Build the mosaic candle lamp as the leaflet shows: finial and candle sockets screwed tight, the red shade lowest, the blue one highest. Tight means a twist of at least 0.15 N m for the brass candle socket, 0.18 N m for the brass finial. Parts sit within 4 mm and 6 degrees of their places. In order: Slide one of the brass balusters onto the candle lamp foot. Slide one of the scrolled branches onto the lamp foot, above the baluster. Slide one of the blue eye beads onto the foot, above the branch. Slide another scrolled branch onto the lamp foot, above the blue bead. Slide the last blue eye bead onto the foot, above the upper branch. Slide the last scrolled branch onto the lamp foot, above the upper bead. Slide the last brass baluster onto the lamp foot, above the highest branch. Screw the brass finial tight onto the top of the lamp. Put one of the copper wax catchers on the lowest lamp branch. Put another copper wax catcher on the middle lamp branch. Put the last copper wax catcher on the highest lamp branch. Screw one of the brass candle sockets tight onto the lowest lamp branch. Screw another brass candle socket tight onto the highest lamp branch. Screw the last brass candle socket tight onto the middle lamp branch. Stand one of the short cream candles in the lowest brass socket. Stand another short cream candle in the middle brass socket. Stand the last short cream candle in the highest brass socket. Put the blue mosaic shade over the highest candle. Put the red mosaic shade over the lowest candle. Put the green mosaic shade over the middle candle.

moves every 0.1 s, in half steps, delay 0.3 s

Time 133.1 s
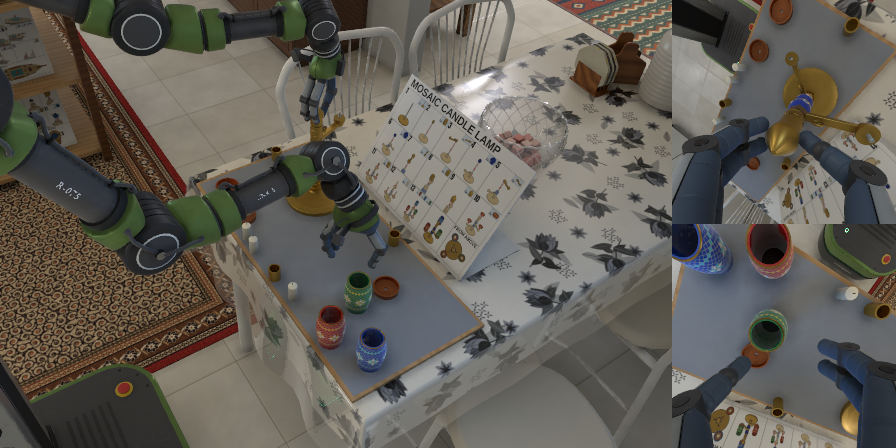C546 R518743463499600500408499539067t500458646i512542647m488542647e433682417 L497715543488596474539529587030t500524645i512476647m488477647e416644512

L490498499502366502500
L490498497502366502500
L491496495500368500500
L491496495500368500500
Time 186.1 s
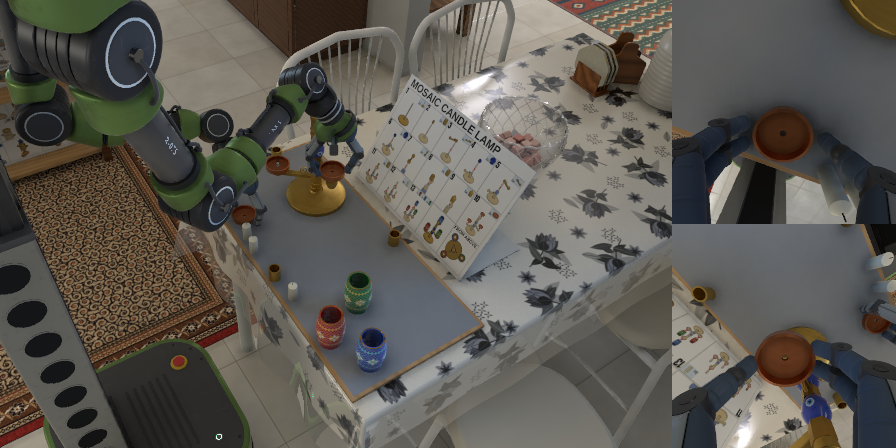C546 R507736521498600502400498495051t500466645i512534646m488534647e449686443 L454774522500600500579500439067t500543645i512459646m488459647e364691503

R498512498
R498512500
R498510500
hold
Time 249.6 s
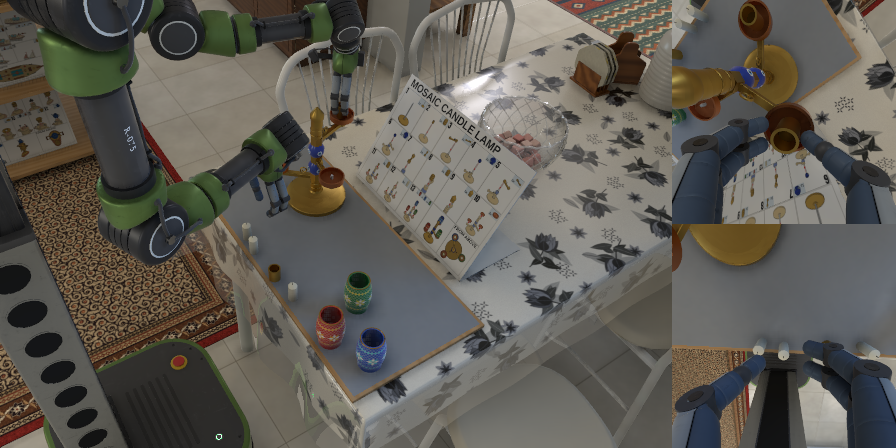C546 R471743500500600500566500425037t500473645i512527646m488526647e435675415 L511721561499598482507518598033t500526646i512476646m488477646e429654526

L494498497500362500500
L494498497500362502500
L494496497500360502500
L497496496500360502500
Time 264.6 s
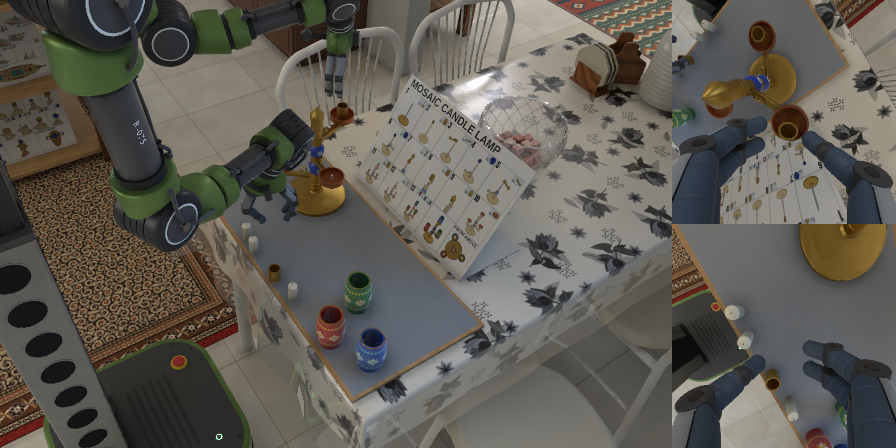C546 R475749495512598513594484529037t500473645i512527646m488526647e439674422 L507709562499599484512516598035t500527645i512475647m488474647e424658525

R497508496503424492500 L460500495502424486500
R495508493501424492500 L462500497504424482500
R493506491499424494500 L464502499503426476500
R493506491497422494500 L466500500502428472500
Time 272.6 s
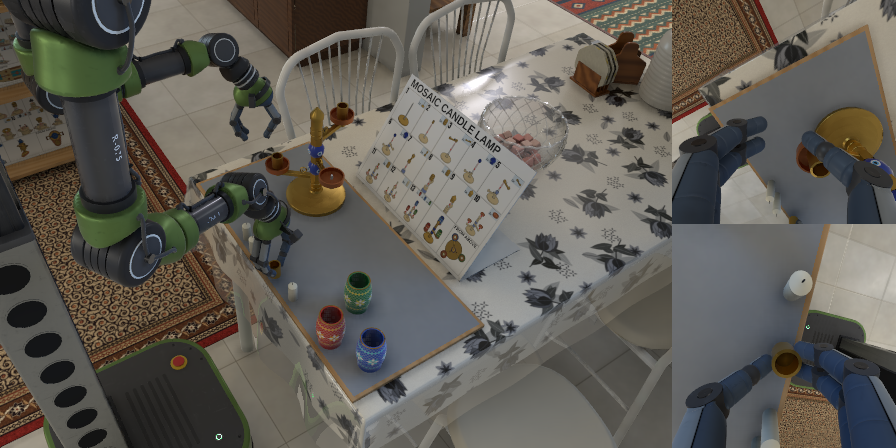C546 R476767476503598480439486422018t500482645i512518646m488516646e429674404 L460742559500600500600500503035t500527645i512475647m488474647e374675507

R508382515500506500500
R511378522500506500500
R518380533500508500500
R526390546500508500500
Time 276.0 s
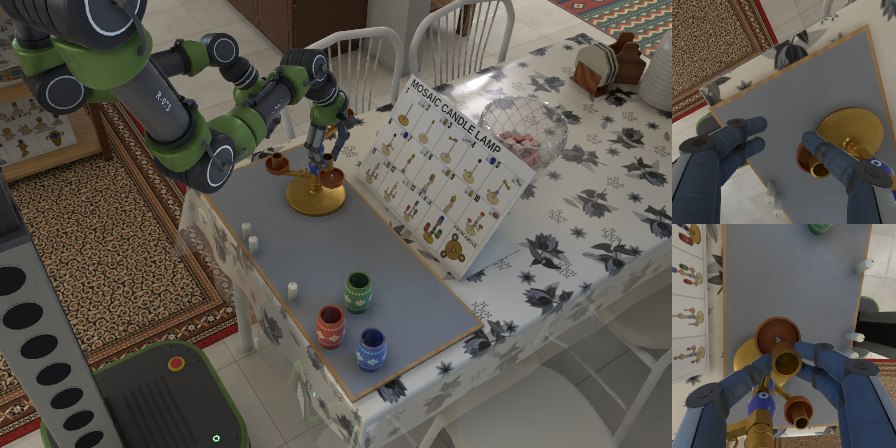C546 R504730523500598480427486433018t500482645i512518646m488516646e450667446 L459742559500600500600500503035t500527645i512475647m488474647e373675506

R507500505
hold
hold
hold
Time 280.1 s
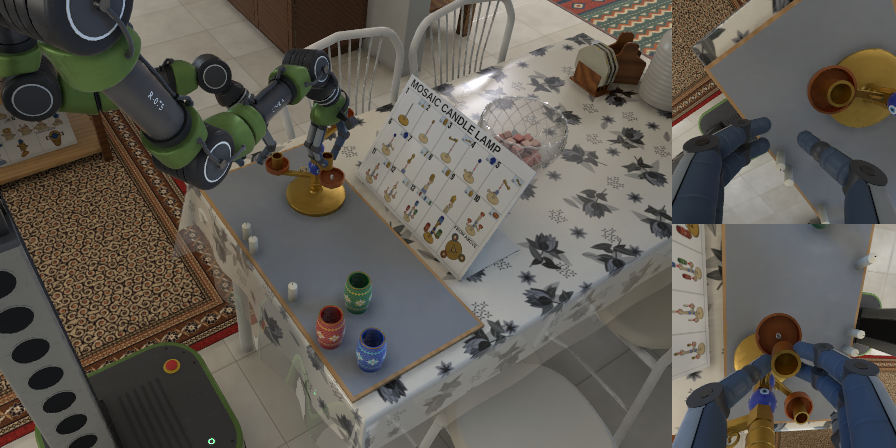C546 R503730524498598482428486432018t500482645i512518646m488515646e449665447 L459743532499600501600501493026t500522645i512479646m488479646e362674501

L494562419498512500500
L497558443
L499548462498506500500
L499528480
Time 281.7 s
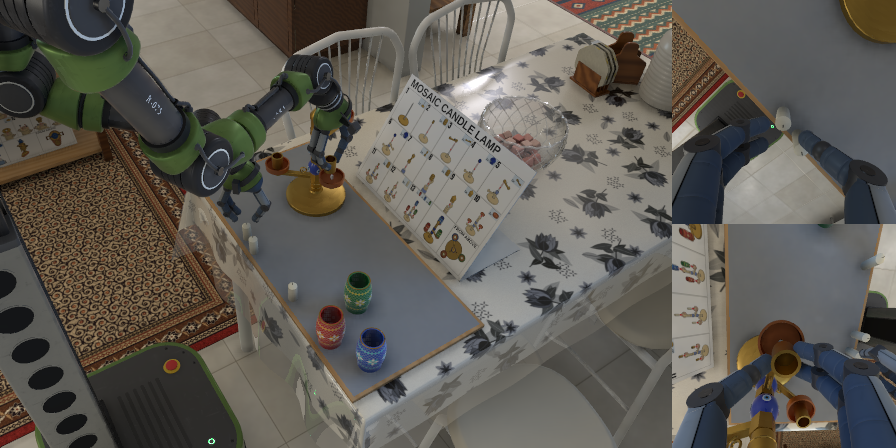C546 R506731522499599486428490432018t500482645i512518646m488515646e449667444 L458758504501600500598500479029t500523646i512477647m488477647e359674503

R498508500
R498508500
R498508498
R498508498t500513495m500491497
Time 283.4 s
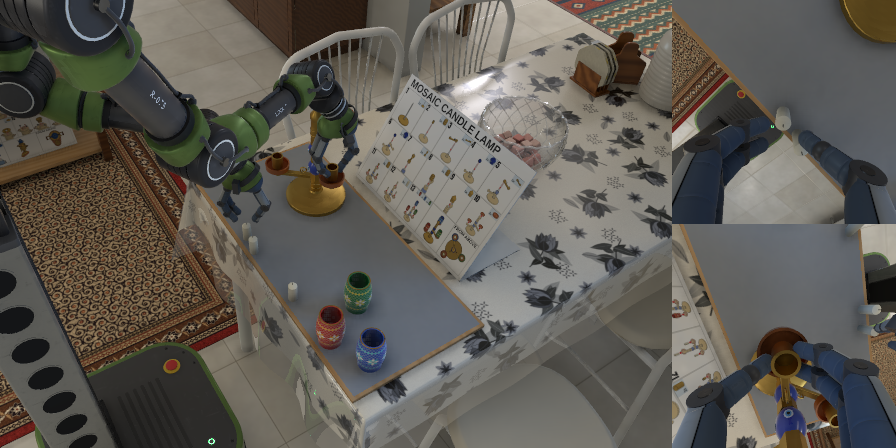C546 R507736521492599488406489469018t500482645i512517646m488515646e451665448 L458758504500600500598500479029t500523646i512477647m488477647e359674503

R499498492496640501500
R497498492498642502500
R495498493498642502500
R495498493498640502500
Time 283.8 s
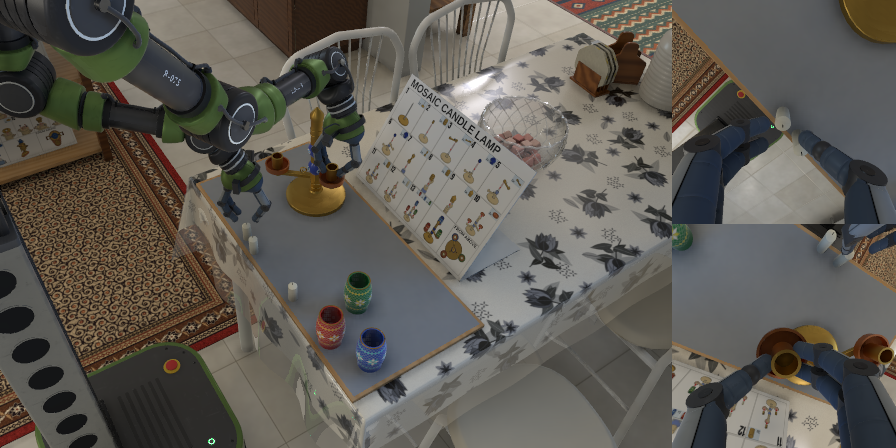C546 R507736521483598495415487551018t500482645i512517646m488515646e458656460 L458758504501600500598500479029t500523646i512477647m488477647e359674503

R493498495498640502500
R493498495500640502500
R492498497500640502500
R492500499502638502500
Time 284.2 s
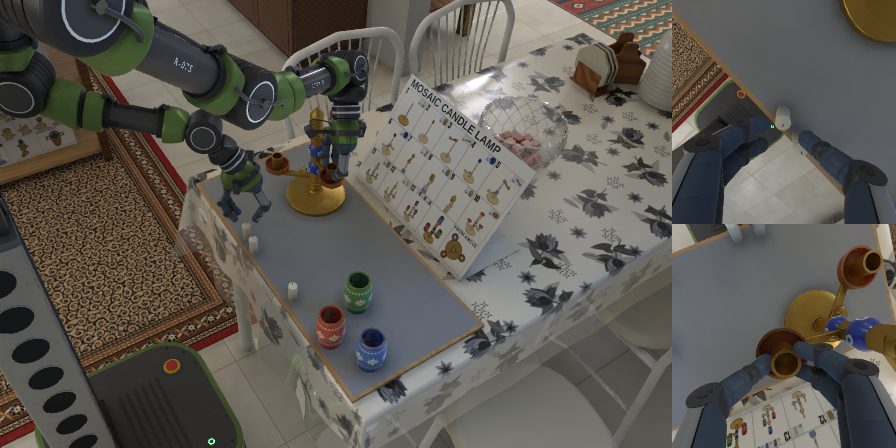C546 R507736520485598510483487598018t500482645i512517646m488515646e466648465 L458758504501600500598500479029t500523646i512477647m488477647e359674503

R492500501502638502500
R492498501502640502500
R494500503502640502500
R494500503504640502500
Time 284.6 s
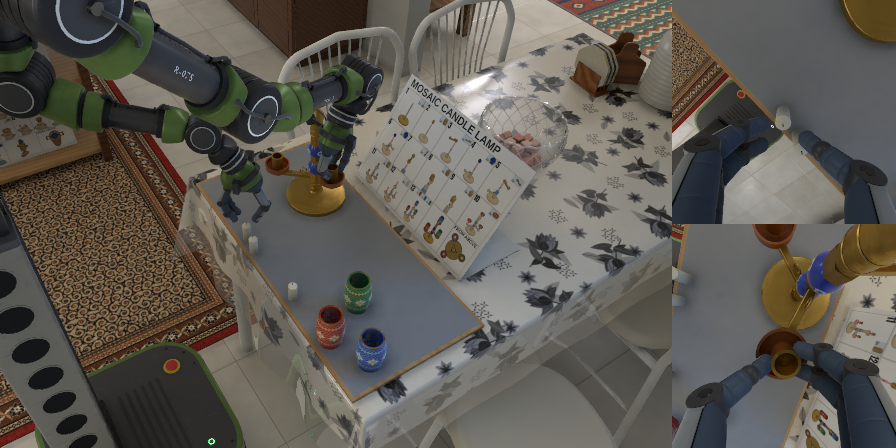C546 R506736520498598518563487577018t500482645i512517646m488515646e468651460 L458758504501600500598500479029t500523646i512477647m488477647e359674503

R495500505504640501500
R497498506504640501500
R497498506502640500500
R499500506502640500500
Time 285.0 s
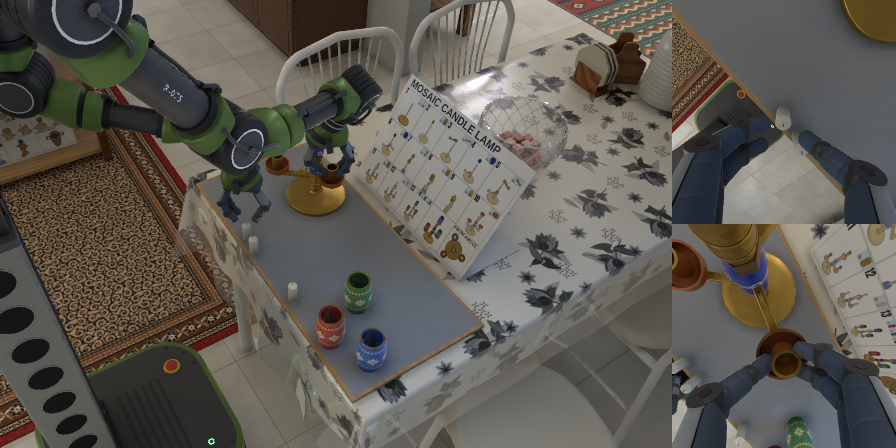C546 R506736520512598513599487503017t500482645i512518646m488515646e463659450 L458758504501600500598500479029t500523646i512477647m488477647e359674503

R501500506502640498500
R501500504502640498500
R502500502502638496500
R504500502502634498500
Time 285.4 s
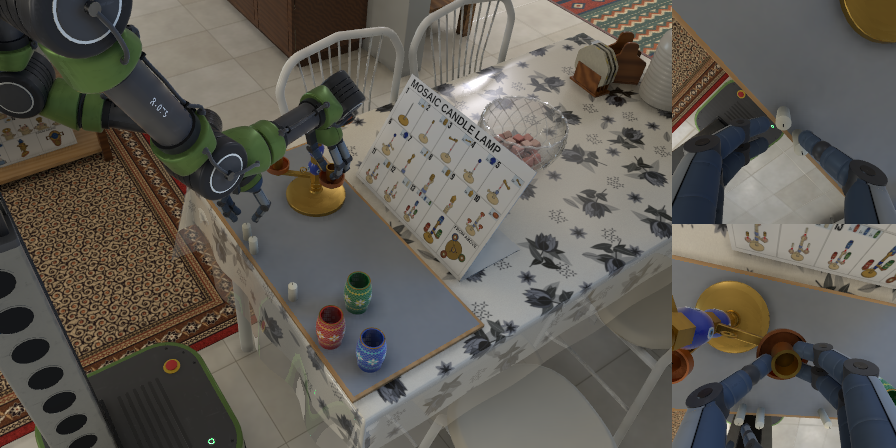C546 R506736521518598499567487427017t500482645i512517646m488515646e455666442 L458758504501600500598500479029t500523646i512477647m488477647e359674503

R504500501502628498500
R504498501502594498500
R502498500502550496500
hold
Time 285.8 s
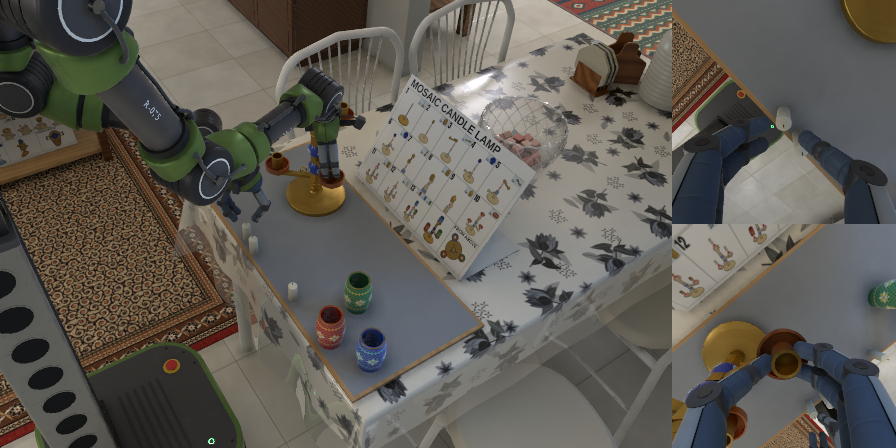C546 R506736521512598486490487401017t500482645i512518646m488515646e450668441 L458758504501600500598500479029t500523646i512477647m488477647e359674503

hold
hold
Rt500511496i500491496m500492497
R500500498500494500500t500504499i500496499m500497499
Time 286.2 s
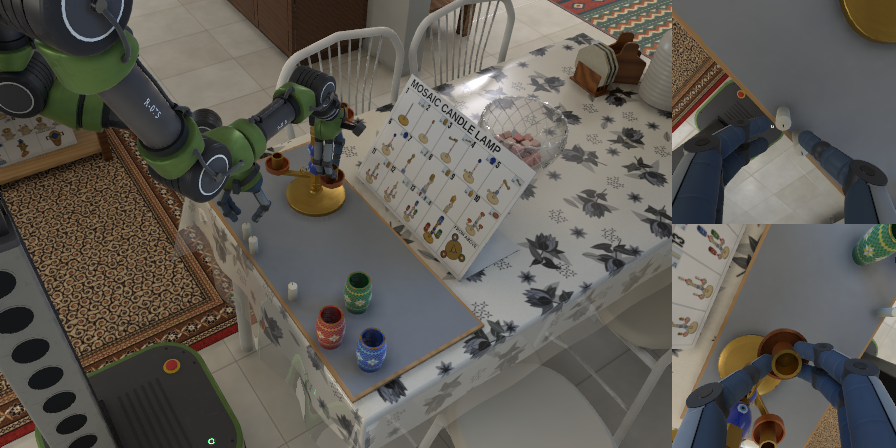C546 R506736522508598484460488409018t500482645i512518646m488516646e449667442 L458758504501600500598500479029t500523646i512477647m488477647e359674503

R499498496498468500500t500499500i500501500m500501500
R497496496498434500500t500498500i500501500m500502500
R497494494498400500500t500497500i500503500m500503500
R497494496500380502500t500496500i500504500m500504500
R495494495502368502500t500495500i500504500m500507500
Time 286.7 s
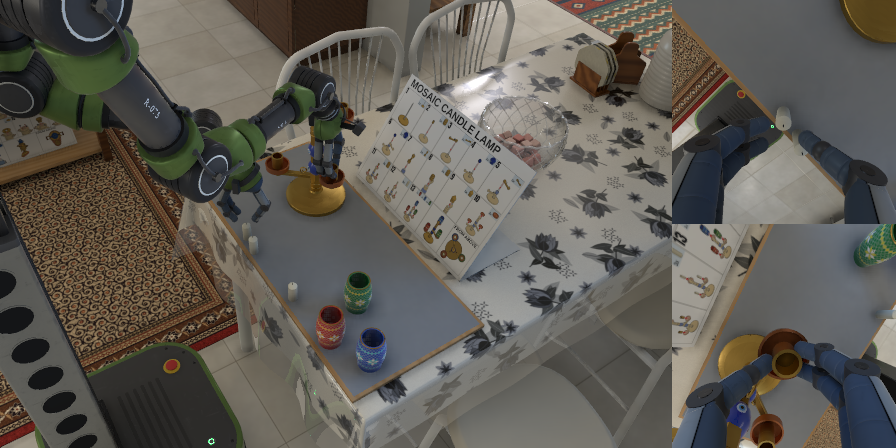C546 R506736522509598484465488407019t500482645i512519646m488517647e449667442 L458758504501600500598500479029t500523646i512477647m488477647e359674503

R496496498502364502500t500495500i500503500
R496496498502362502500t500497500i500502500m500504500
R498498498502360502500t500499500
R499498496502360502500
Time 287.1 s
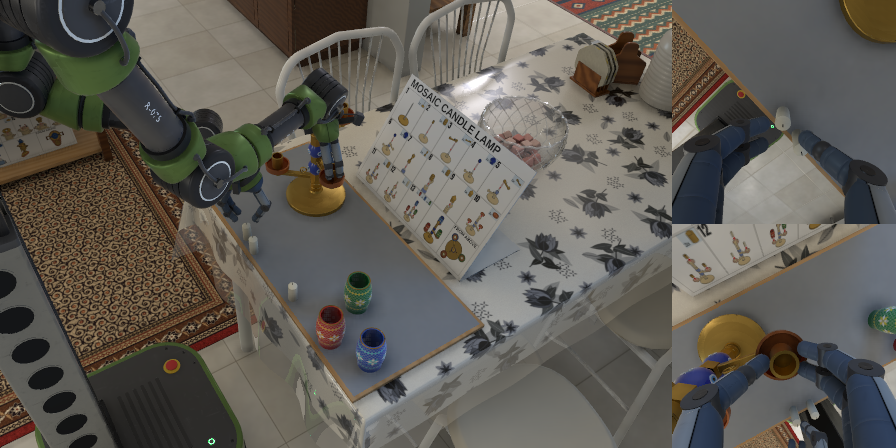C546 R506735521517598492530487405028t500477645i512522646m488521647e450668440 L458758504501600500598500479029t500523646i512477647m488477647e359674503

R501498496500360502500
R501496496498362502500
R501496496498362502500
R501496496498362502500
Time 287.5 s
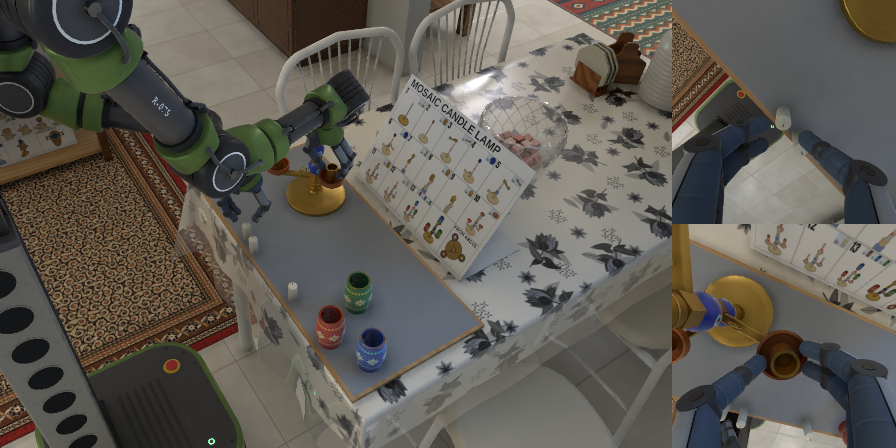C546 R506735521518598508591487460034t500474645i512524646m488525647e457664444 L458758504501600500598500479029t500523646i512477647m488477647e359674503

R501498496498362500500
R501496496498362500500
R500496498498360500500
R500496498498360500500
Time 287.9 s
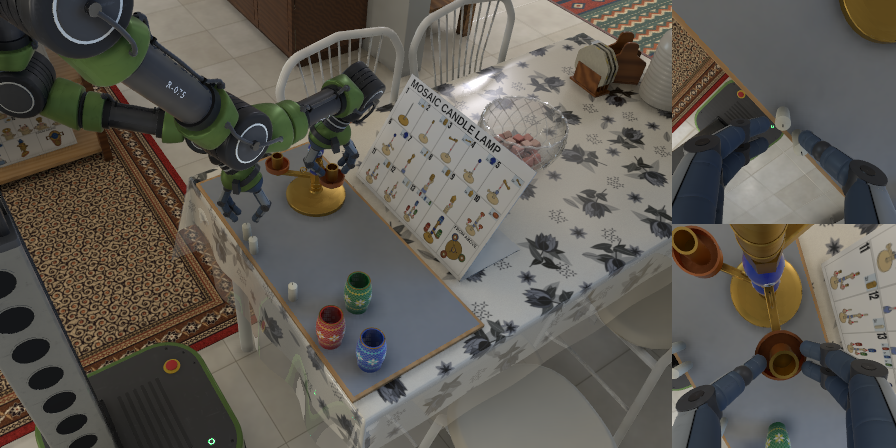C546 R506735521505598519590487542034t500474645i512524646m488525647e465657453 L458758504501600500598500479029t500523646i512477647m488477647e359674503

R500498500498360498500
R500498500498362498500
R500498500498362498500
R500498502498362498500
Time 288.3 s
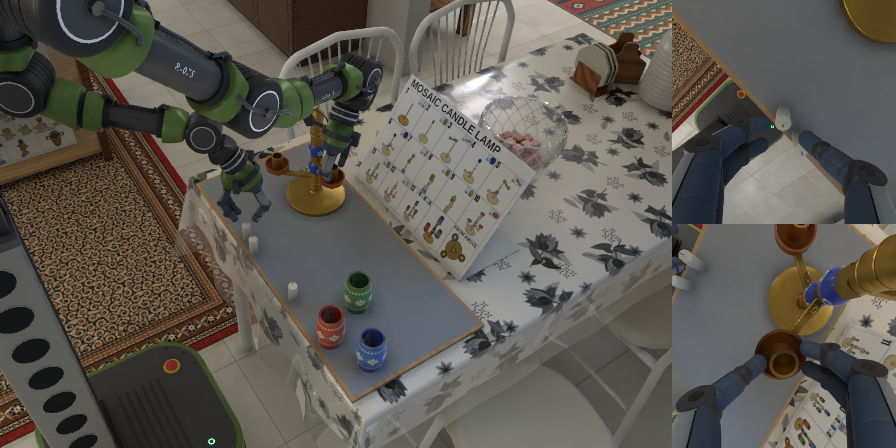C546 R507735520489598517528487595034t500474645i512524646m488525647e468649463 L458758504501600500598500479029t500523646i512477647m488477647e359674503

R500500502500360498500
R500502502500360498500
R498504502500366498500
R498502500501404496500
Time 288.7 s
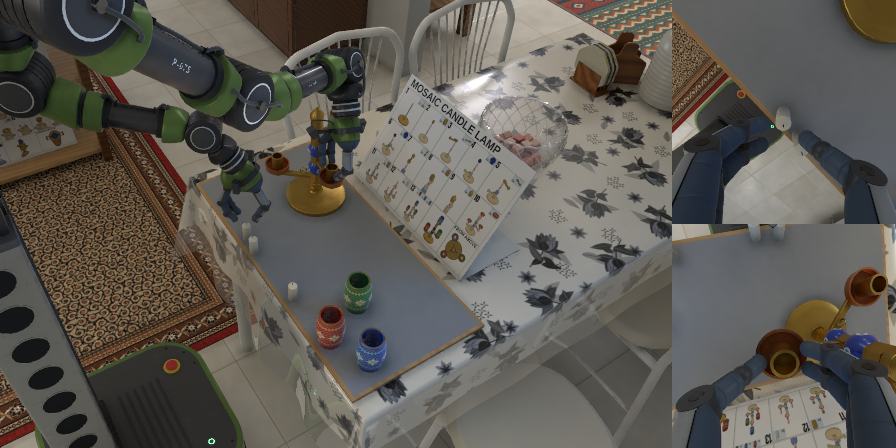C546 R507735521481598503447487584034t500474645i512524646m488525647e464650465 L458758504501600500598500479029t500523646i512477647m488477647e359674503

hold
R498500498502484498500
hold
hold
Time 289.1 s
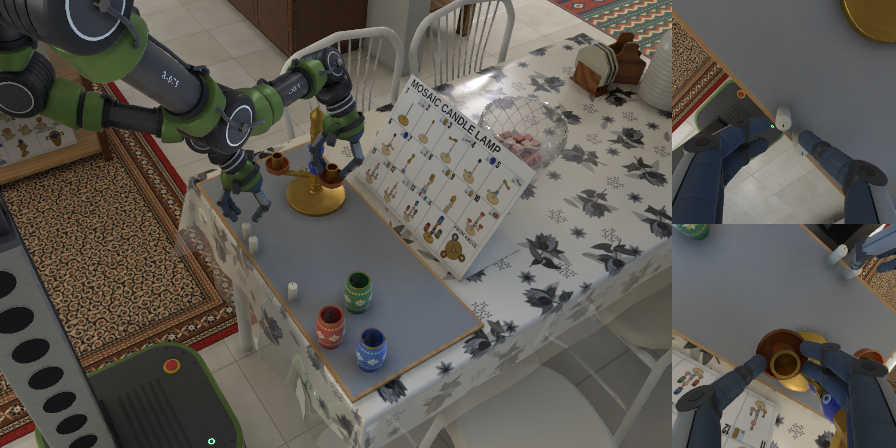C546 R507736521485598488403487522034t500474645i512524646m488525647e456657458 L458758504501600500598500479029t500523646i512477647m488477647e359674503

Rt500503500i500497500m500496500
Rt500504500i500496500m500495500
Rt500504500i500496500m500495500
Rt500504500i500496500m500494500
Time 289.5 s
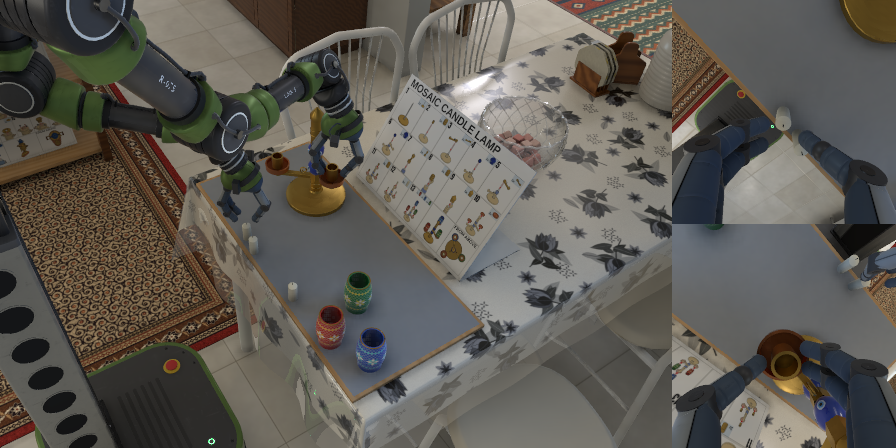C546 R507736521486598488402488515034t500474645i512524646m488525647e455658457 L458758504500600500598500479029t500523646i512477647m488477647e359674503

Rt500504500i500496500m500495500
Rt500504500i500496500m500495500
Rt500499500i500496500m500494500
R498498500500506500500t500499500i500499500m500499499
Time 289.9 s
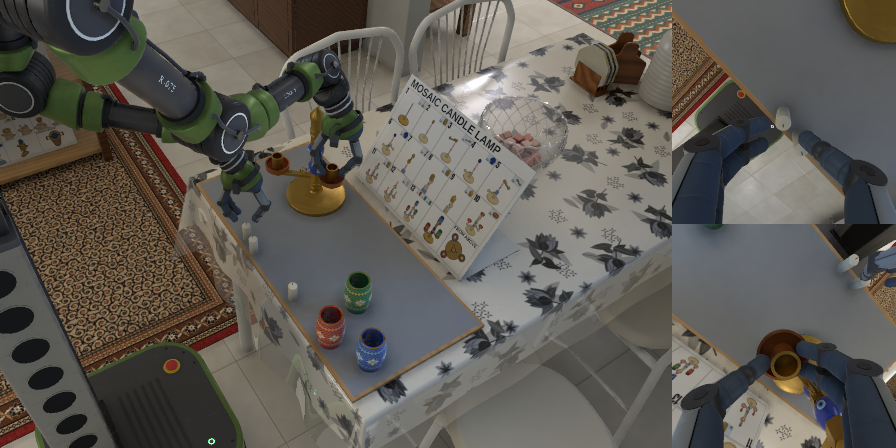C546 R507736521486598488402488515025t500478645i512520646m488520647e455659457 L458758504501600500598500479029t500523646i512477647m488477647e359674503

R500498498500532500500t500505498i500497499m500496498
R501498496500566500500t500511497i500494498m500493497
R501498496500600500500
R499498494500622500500
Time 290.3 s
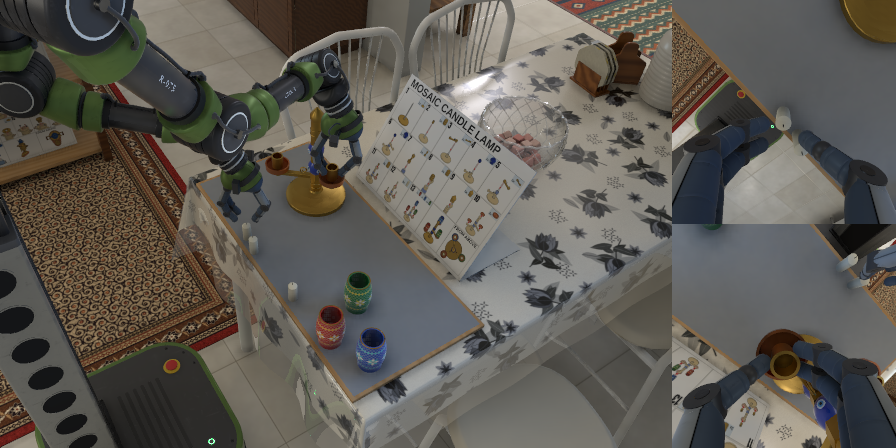C546 R507736521486598489402488517022t500478645i512518647m488517647e455658457 L458758504501600500598500479029t500523646i512477647m488477647e359674503

R499498494500634500500t500509497i500494498m500492498
R497498494500638502500t500511496i500493497m500492497
R497496494498638502500t500512496i500492497m500490497
R495496495498638502500
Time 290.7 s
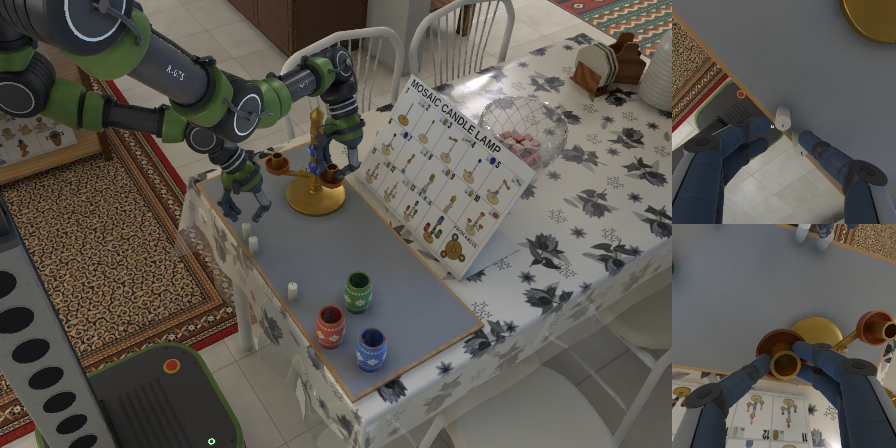C546 R507736521482598500430487570019t500481645i512517646m488516647e460653462 L458758504500600500598500479029t500523646i512477647m488477647e359674503

R495496495498638502500
R494498497500640502500
R494498497502640502500
R492496499502638502500
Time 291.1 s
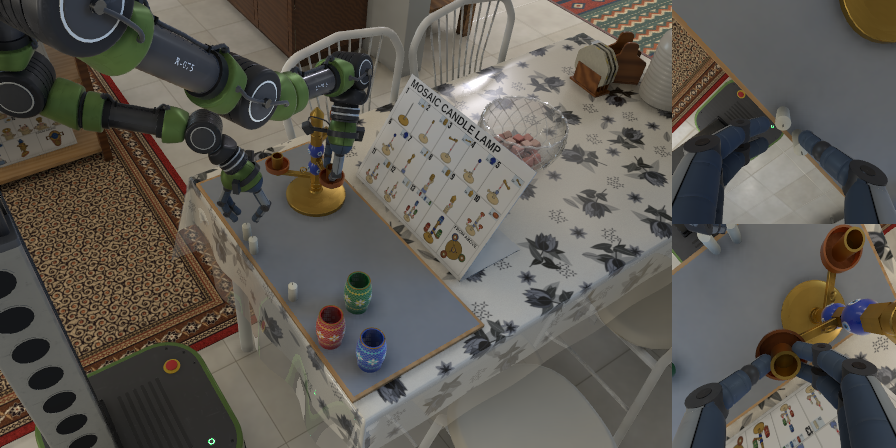C546 R507736520488598513506488599018t500481645i512516646m488516647e467648465 L458758504501600500598500479029t500523646i512477647m488477647e359674503

R494496499502638502500
R494498501502638502500
R494498501502638502500
R494496501502638500500
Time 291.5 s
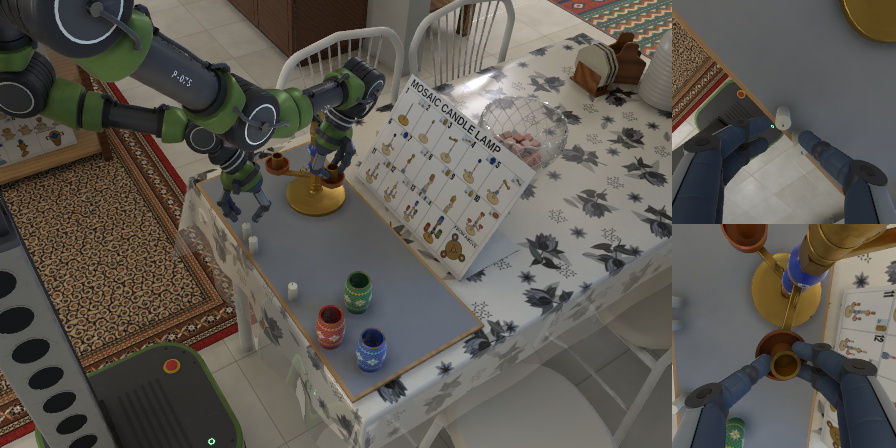C546 R506736520502598518579487560018t500481645i512516646m488516647e467653458 L458758504501600500598500479029t500523646i512477647m488477647e359674503

R496496503502640500500
R496498503502640500500
R498498504502638500500
R498498504502638500500
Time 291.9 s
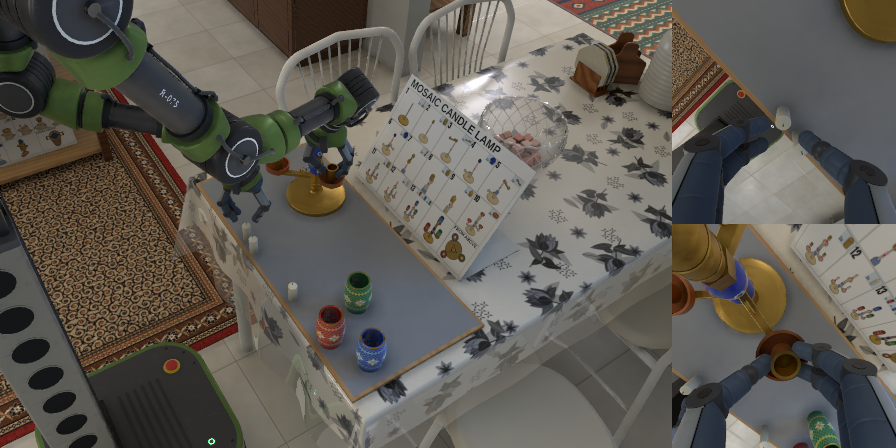C546 R506736521515598511597487481018t500481645i512516646m488516647e461661448 L458758504501600500598500479029t500523646i512477647m488477647e359674503

R500496502502638500500
R500496502502638500500
R502496502502634498500
R502498502502628498500
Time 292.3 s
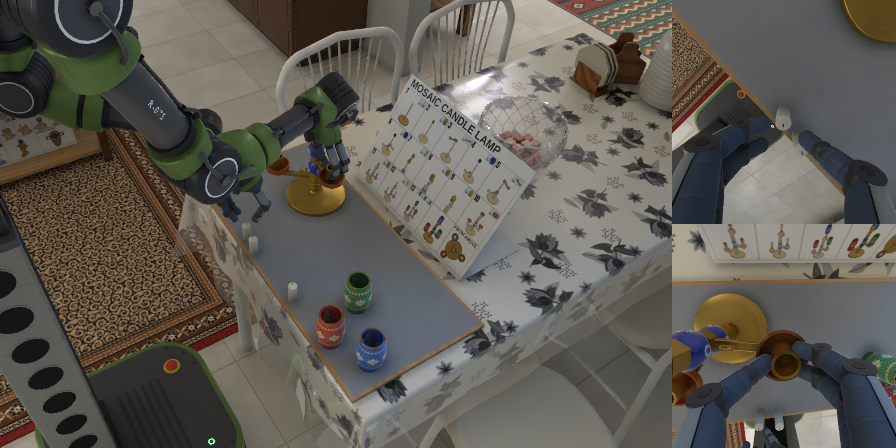C546 R506736521518598496549487414018t500481645i512517646m488516647e453667441 L458758504501600500598500479029t500523646i512477647m488477647e359674503

R500496502502592498500
R500496502502550498500
hold
hold
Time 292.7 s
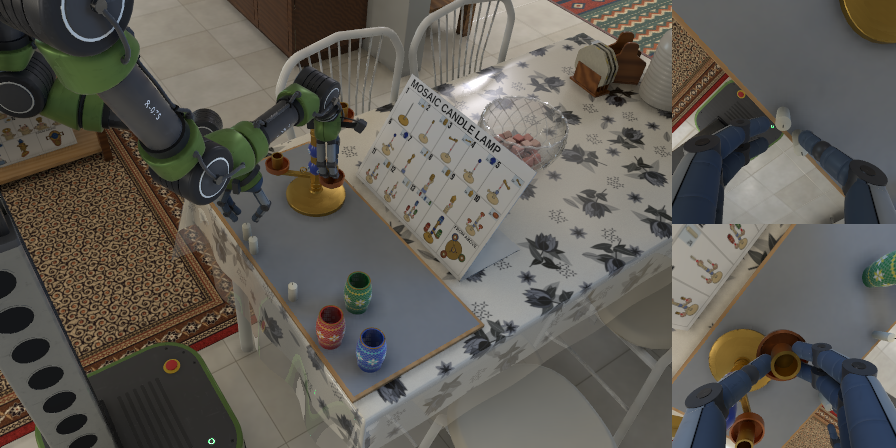C546 R506736521509598484472487405018t500481645i512517646m488516647e449668441 L458758504501600500598500479029t500523646i512477647m488477647e359674503

hold
Rt500510496m500491496
R498496500500494500500t500504499i500497499m500496499
R496496498500468500500t500499500i500501500m500501500
R496494498500434500500t500498500i500502500m500502500
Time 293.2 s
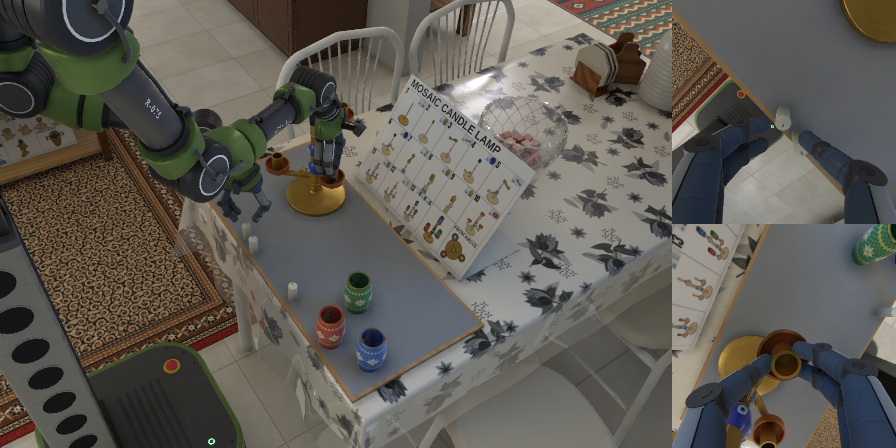C546 R506736521508598484460488409018t500482645i512517646m488516647e449667442 L458758504501600500598500479029t500523646i512477647m488477647e359674503

R495494495500402500500t500497500i500503500m500503500
R495494495500382500500t500496500i500503500m500504500
R495496495500370500500t500494500i500505500m500508500
R499498496502364500500m500506499
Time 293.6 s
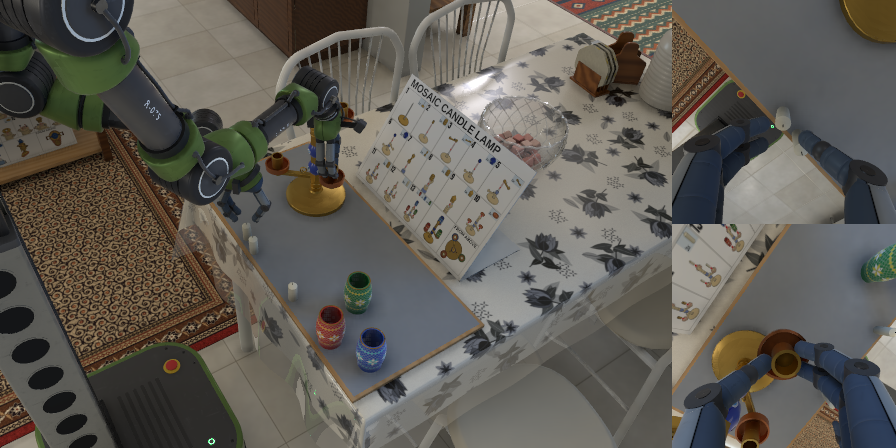C546 R506735521511598486483488402022t500479645i512519647m488518647e449668441 L458758504501600500598500479029t500523646i512477647m488477647e359674503

R499500496502360500500t500498500m500504499
R499500496502360502500
R499498496500360502500
R501498496500362502500
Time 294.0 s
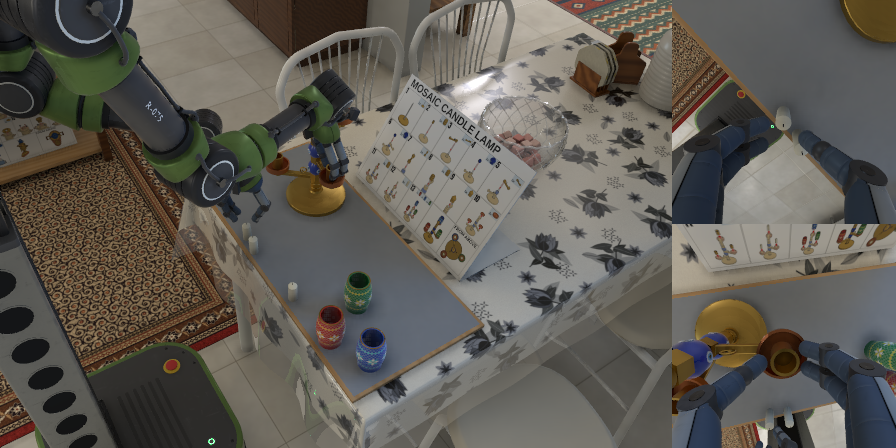C546 R506735521519598498557487419033t500474645i512524647m488525647e452667440 L458758504501600500598500479029t500523646i512477647m488477647e359674503

R501498494498362500500
R501498494498362500500m500499500
R501498494498360500500
R501498496498362502500
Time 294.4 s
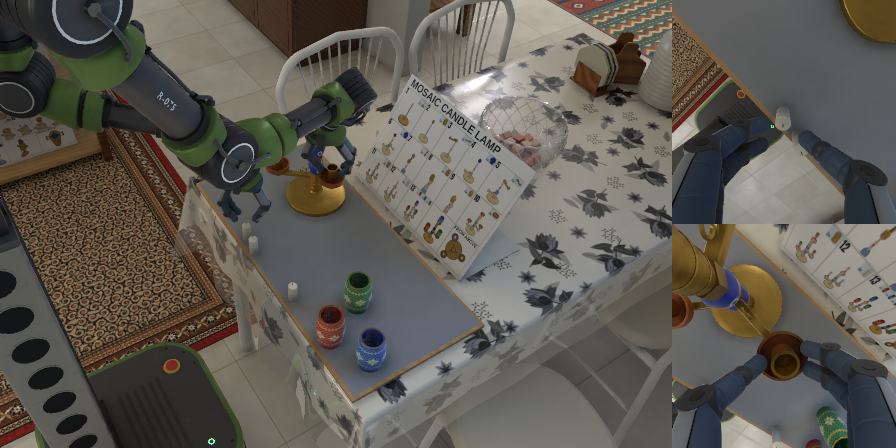C546 R506735521514598514599487490034t500474645i512525647m488525646e459663446 L458758504501600500598500479029t500523646i512477647m488477647e359674503

R501498496496362499500
R500498498496362499500
R500498498498360500500
R502496500498360500500
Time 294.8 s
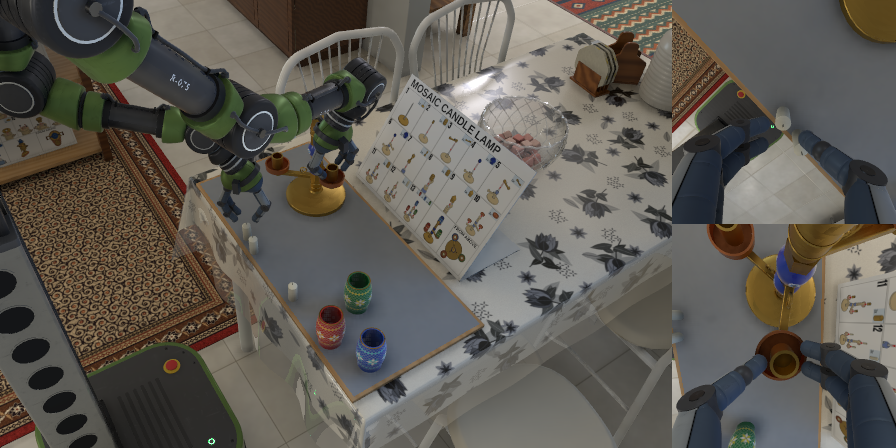C546 R506735521499598520572487568033t500474645i512525647m488524646e466655456 L458758504501600500598500479029t500523646i512477647m488477647e359674503

R502496500498360498500
R500498500498362498500
R500500500500362498500
R500500502500362498500
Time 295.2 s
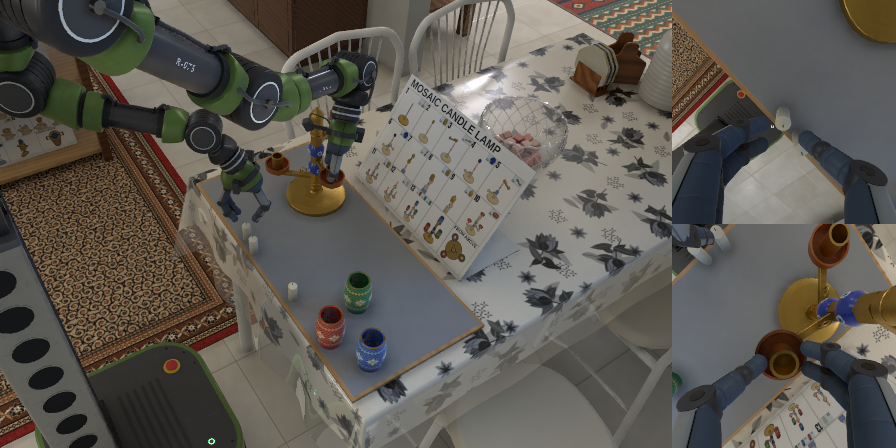C546 R507735521485598512497487599033t500474645i512525647m488524646e468648464 L458758504501600500598500479029t500523646i512477647m488477647e359674503

R498502502500360498500
R498502502501366496500
R498502500501404496500
R500500498502450496500
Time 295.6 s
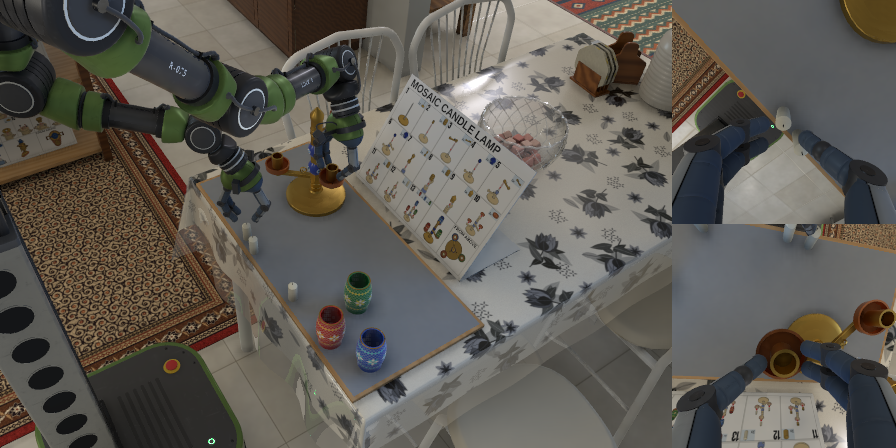C546 R507735521480598497423487563033t500474645i512525647m488524646e462651464 L458758504501600500598500479029t500523646i512477647m488477647e359674503

hold
R498500498502496500500
R498500500
hold
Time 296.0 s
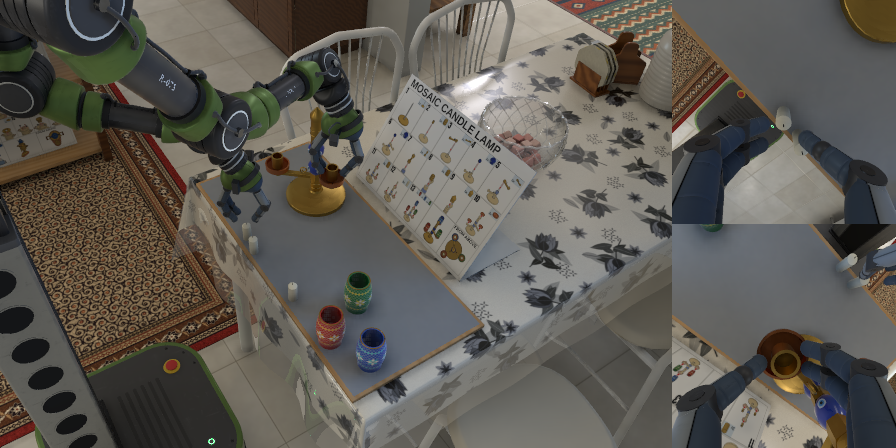C546 R507736521486598488402488515033t500474645i512525647m488524646e456658458 L458758504501600500598500479029t500523646i512477647m488477647e359674503

hold
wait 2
Rt500504500i500495500m500496500
hold
Rt500504500i500495500m500496500
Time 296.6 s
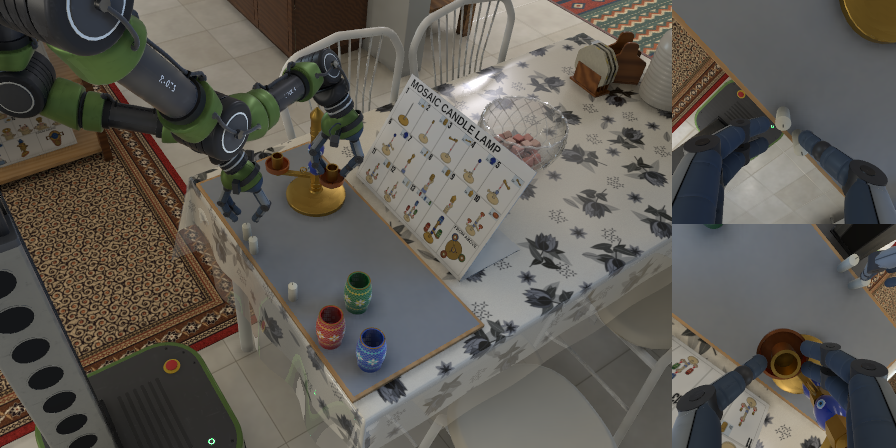C546 R507736521486598488402488514033t500474645i512525647m488524646e456658457 L458758504501600500598500479029t500523646i512477647m488477647e359674503

Rt500504500i500495500m500496500
Rt500504500i500495500m500496500
Rt500504500i500495500m500496500
Rt500499500i500499500m500496500
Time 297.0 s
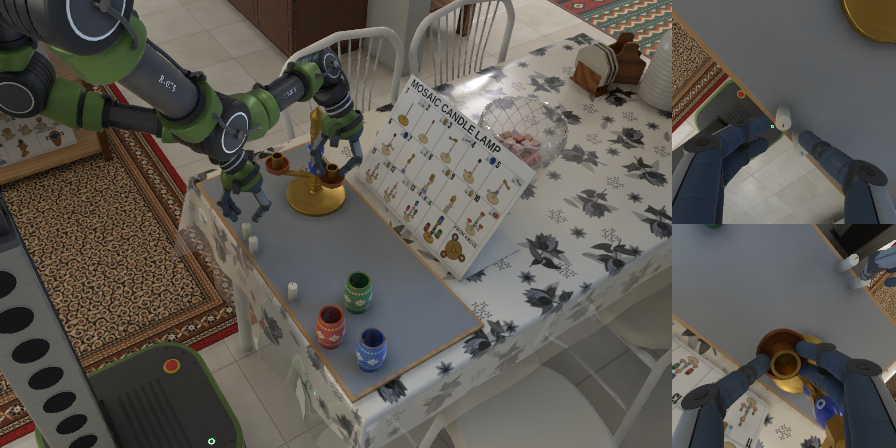C546 R507736521486598488402488515024t500479645i512520647m488520646e456658457 L458758504501600500598500479029t500523646i512477647m488477647e359674503

R498498498500506500500i500500499m500496500
R499500496500534500500t500503499i500496499m500499500
R499500496500566500500t500509497i500492497m500497498
R501500496500600500500t500512497i500491498m500495498
R499498496500622500500t500509497i500494498m500495498
R499496494500634500500t500510497i500494498m500495498
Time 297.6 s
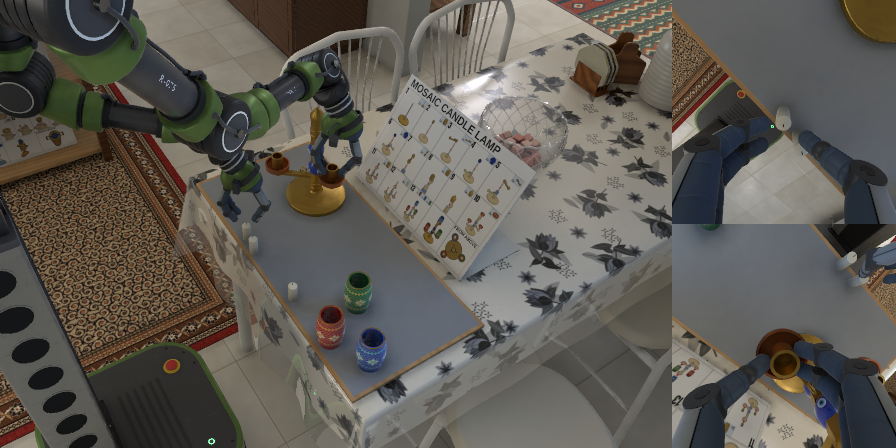C546 R507736521485598489403488521022t500478646i512518647m488517647e456658458 L458758504501600500598500479029t500523646i512477647m488477647e359674503

R497496494498638502500t500511497i500493498m500494498
R497496494498638502500t500512496i500492497m500493498
R495496495500638502500t500513495i500491497m500492497
R495498495500638502500i500490497
